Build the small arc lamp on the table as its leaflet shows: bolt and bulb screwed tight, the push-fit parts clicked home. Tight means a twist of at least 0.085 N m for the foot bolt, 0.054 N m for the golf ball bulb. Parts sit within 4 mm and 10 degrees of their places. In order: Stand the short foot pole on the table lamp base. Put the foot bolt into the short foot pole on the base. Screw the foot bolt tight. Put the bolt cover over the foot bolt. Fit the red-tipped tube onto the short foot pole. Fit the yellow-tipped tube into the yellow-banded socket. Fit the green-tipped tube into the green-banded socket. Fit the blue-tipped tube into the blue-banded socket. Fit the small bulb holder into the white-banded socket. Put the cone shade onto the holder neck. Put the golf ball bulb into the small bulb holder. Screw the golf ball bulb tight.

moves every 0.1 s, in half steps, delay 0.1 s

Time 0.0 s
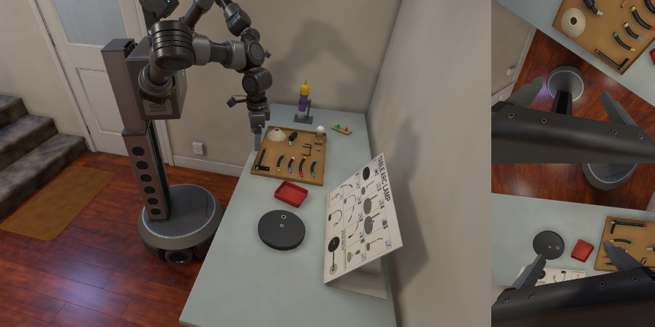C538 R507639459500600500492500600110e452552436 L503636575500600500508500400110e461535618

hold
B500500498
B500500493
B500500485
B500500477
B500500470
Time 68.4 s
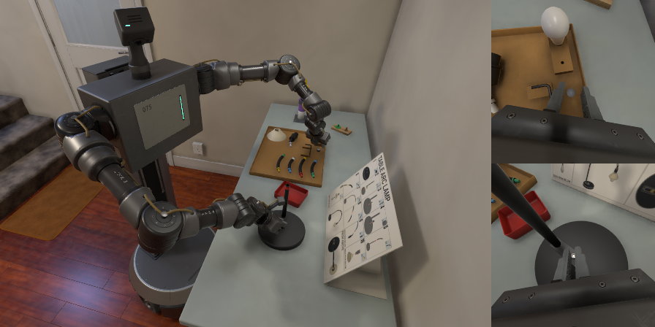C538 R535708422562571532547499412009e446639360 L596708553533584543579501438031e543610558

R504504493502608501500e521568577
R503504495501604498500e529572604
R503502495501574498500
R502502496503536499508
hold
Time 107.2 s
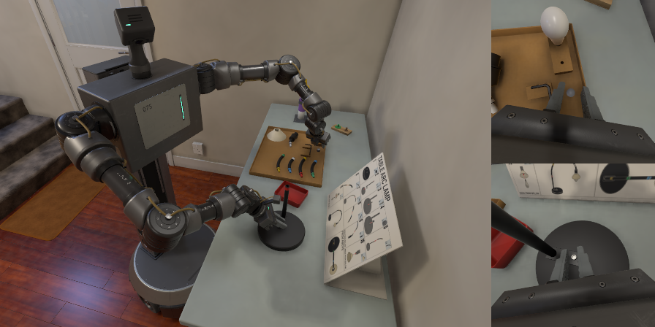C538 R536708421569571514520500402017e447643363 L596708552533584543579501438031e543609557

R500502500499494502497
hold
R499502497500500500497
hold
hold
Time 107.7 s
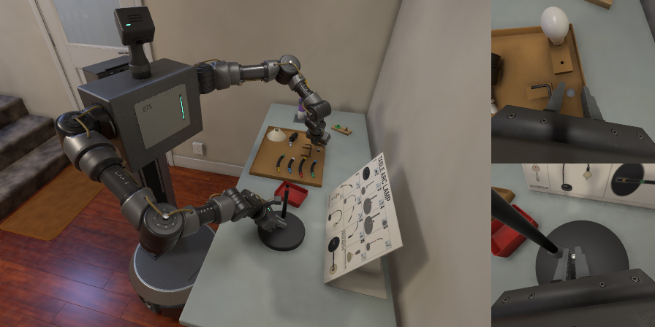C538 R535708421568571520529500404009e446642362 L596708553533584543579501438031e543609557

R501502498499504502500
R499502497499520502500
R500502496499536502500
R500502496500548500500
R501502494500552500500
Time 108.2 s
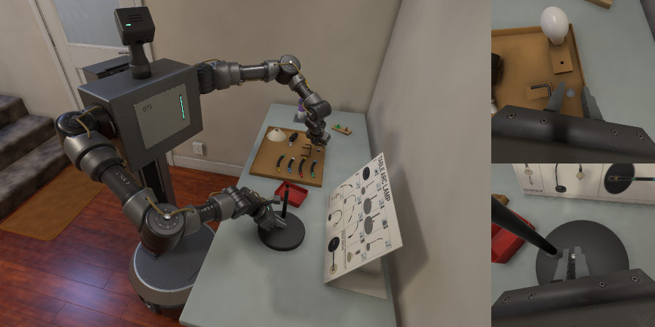C538 R535708421569571512517500401009e447643364 L596708553533584543579501438031e543609557

R501502494500554500500e515542553
R500502496500548500500
R500502496500532500500
R502502496500514500508
hold
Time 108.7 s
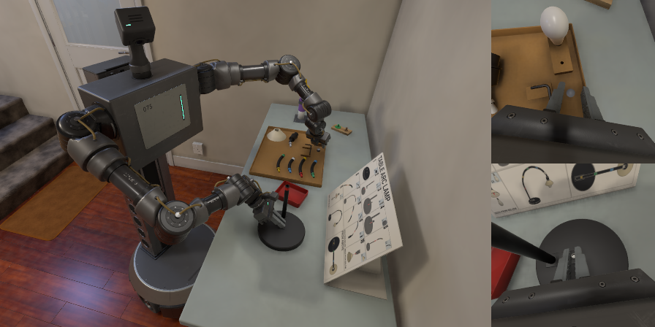C538 R535708420569571484478499402009e450652375 L596708553533584543579501438031e543609557

hold
hold
hold
hold
hold
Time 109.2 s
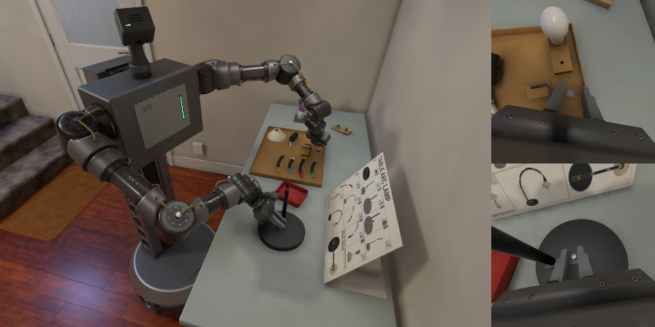C538 R535708420568571483476500403017e450652376 L596708552533584543579501438031e543610557

L500512500498502499500
L499526502499502497500e496522507
L498530504e497526505
L499526502500500500469
L501514498
hold
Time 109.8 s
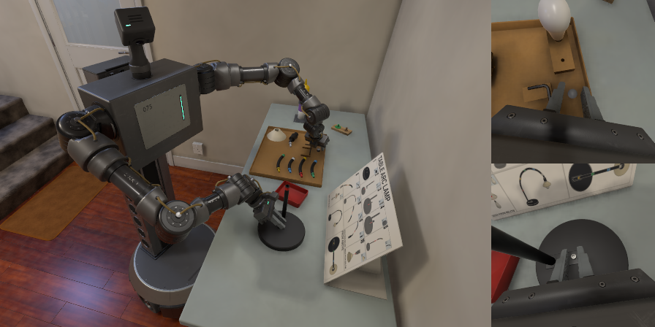C538 R535708420568571483476500403017e450652376 L596713553534584543578500438026e543613558

hold
R496496500 L499494502
R477466506 L499456502
R454434510504500500500 L496416495
R444424504522504498500 L471402469494504499500
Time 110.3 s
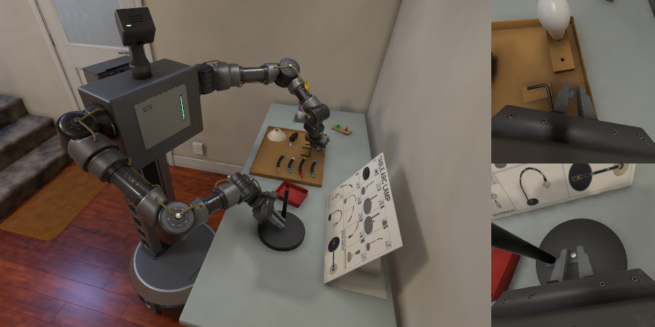C538 R534706420568571483476499403017e450653375 L596711553534584543578500438016e542612559

R448442491541510495500 L440418443491506500500
R465480477557516494500 L414452418488508501500
R479508471568518495527 L402482403486510501500e502478492
R489522465572518497500 L397500396483512502500e511474470
R490524463571518499500 L397502396483512502500
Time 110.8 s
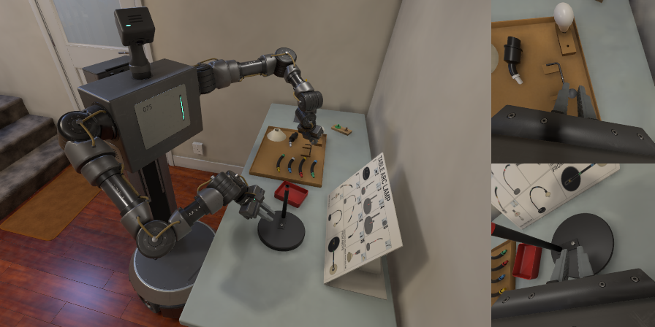C538 R523697418570571503468534412021e436663367 L581694539537587533574494433016e540603564

R488526458570518508500 L394500392483510502500e524474433
R487532452568518520500 L395504390485510503500e528476413
R491532445561518535500 L402502387486510504500e529472386
R492536442550518547500 L405504384488508505500e525472364
R496530439538522556500 L409504382490506506500e518476351
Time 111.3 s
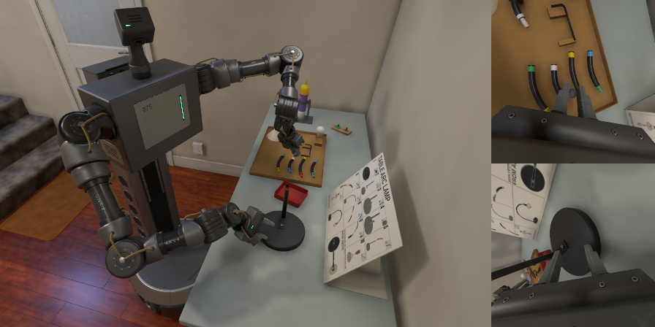C538 R521703409567568530453570446044e420668359 L558694515538590519568486428016e546597546

R497526442530524563500 L412504381492506507500e504476335
R501518446522526566500e591408503 L414502380494506506500e489474329
R506512451518528564500e599390510 L421500381497506505500e476480336
R508506455516532559500e594392523 L428502387499504506500e465494357
R510500464518534552500e590404543 L437502392502504505500
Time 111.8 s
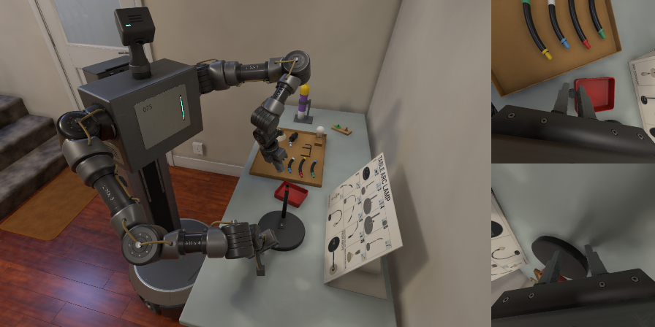C538 R520710394532584543412543482044e438650359 L535695483535593510565484425016e545591506

R510494476519532542500e583422553 L450502403502506505500
R511492488521526529500e569440562 L460502418503506504500e460490413
R507494495523522521500e564454575 L469500429504506502500e458480426
R513488498524522515500e549466565 L473498431504506502500e455484431
R515484497525522513500e525484538 L475500414506510501500
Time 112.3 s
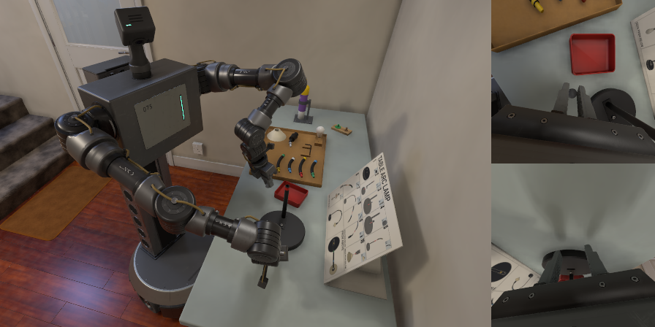C538 R522709389516584552401514508044e457632372 L523695462532594511562488423016e535589480

R512486499527520514500e507498513 L478502389512516499500
R504492500521514511500 L497500369517530493500
L526498365519542485500
L564502387517552480500
L594512416515558476500e464528461
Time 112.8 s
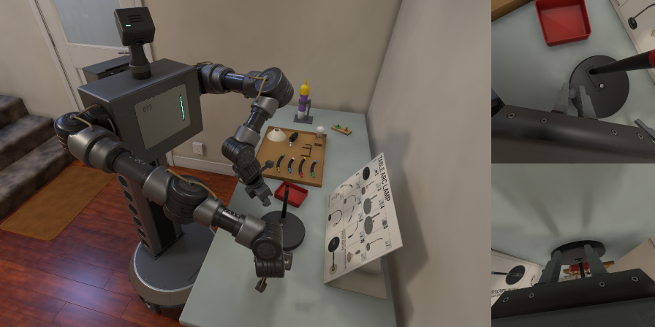C538 R525706388517574565403500525044e460630377 L520695433538591515546496411016e519590459

L587530451511546479500e489542483
L553548476505528487500e504562493
L520544492e509552500
Le509526505
hold
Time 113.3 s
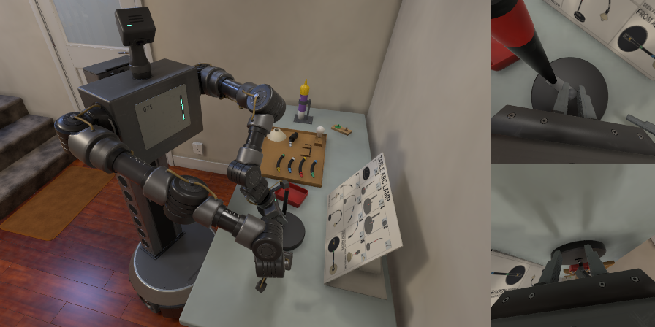C538 R525706388517574565403500525044e460630377 L535702421553584508516500401016e515601453

L501500503
hold
hold
hold
hold
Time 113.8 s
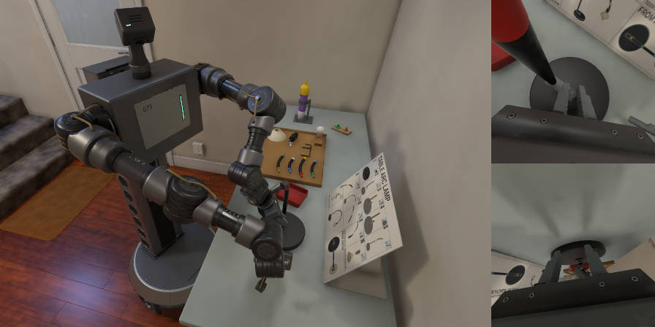C538 R525706388517574565403500525044e460630377 L536703421554584508516499401016e515602454

L499504502502500501500
L501510503
L503512504
L504510502503500499500
L501510503
L499510502
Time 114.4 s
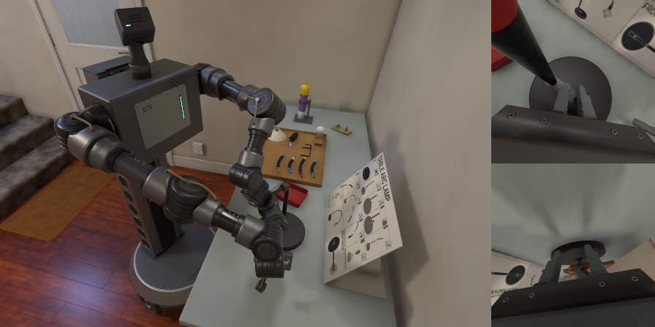C538 R525706388517574565403500525044e460630377 L536705421553584509516500401016e515603453

L500510500
L500512500
L500512500499500502500
hold
hold
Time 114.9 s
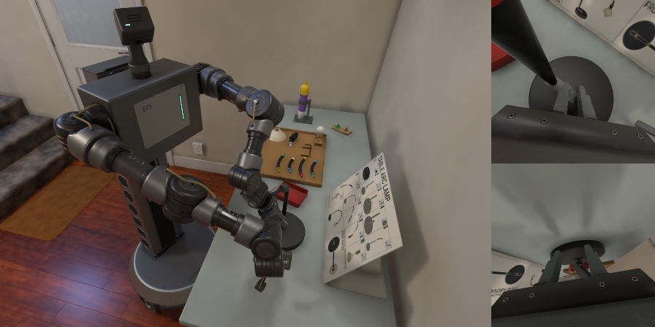C538 R525706389517574565403500525044e460630377 L536706421554584509516501401016e515605453

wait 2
L502508501
L504506500
L503504499
L504504497
L499504497
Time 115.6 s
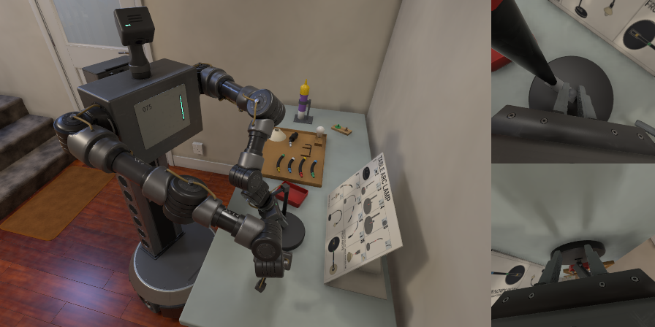C538 R525706388517574565403500525044e460630377 L536706421553584509516501401016e515604453

hold
L496504498
L496504500
L496504503
hold
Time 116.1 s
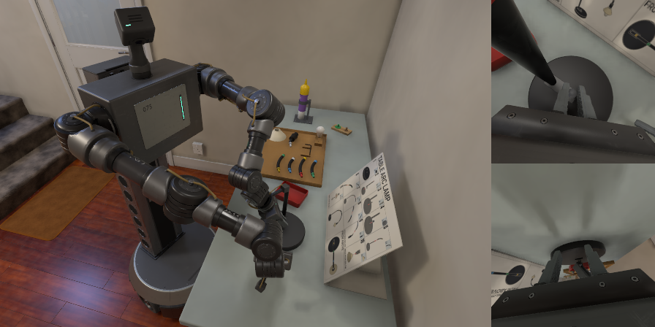C538 R525706388517574565403500525044e460630377 L536706421554584509516501401016e515604453

L498504504
L500504504
L502504505
L503504504
L504504502
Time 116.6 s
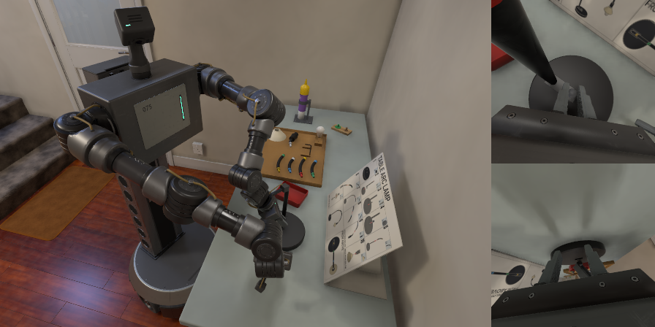C538 R525706388517574565403500525044e460630377 L536706421553584509516500401016e515604453

hold
L504504500
hold
L503504499
L501504498
L500504500
hold
L501508503
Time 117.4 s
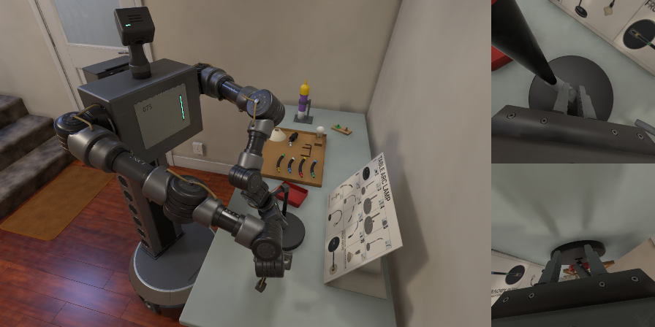C538 R525706388517574565403500525044e460630377 L536706421553584509516501401016e515604453

L501510503
L501512503
hold
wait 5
L502504501
L502496501
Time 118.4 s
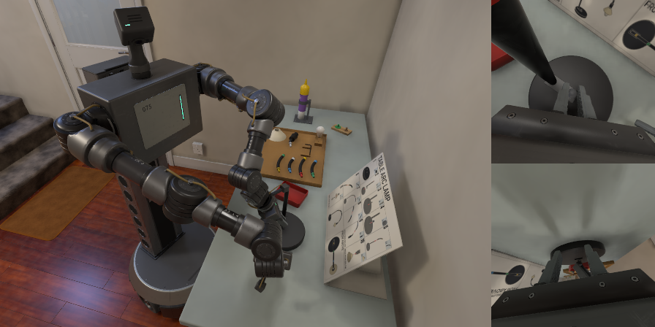C538 R525706388517574565403500525044e460630377 L536706421554584509516500401016e515605453

L502488501
L499482502
L497486501
hold
hold
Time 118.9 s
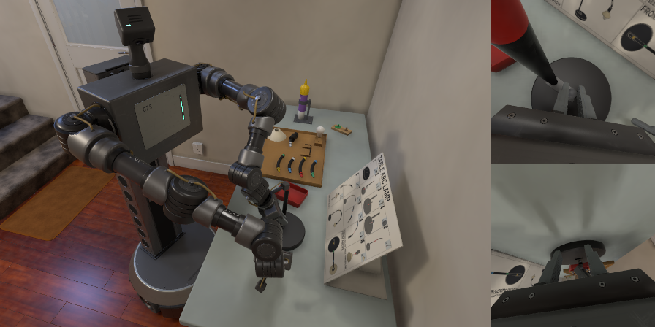C538 R525706388517574565403500525044e460630377 L536704421553584509516501401016e515602453

hold
hold
L500498500
hold
hold
hold
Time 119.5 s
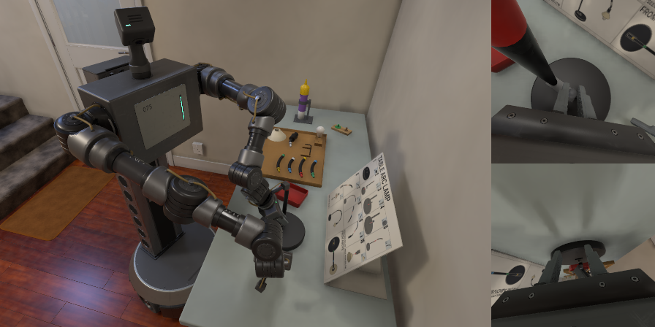C538 R525706388517574565403500525044e460630377 L536704421553584509516501401016e515602453

hold
hold
hold
L499502502
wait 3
L500504500
L500508500
L500510500
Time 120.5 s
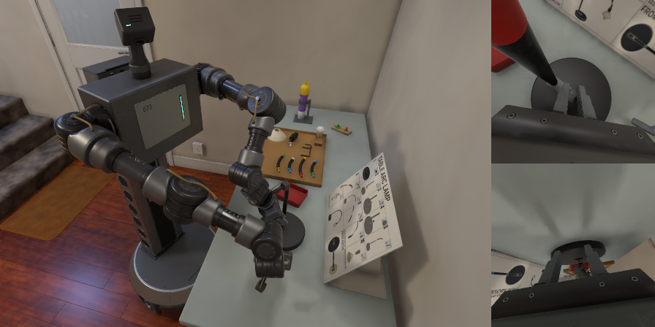C538 R525706388517574565403500525044e460630377 L536704421553584509516501401016e515602453

L500510500
L499510502
L499510502
L499510502
L500512500
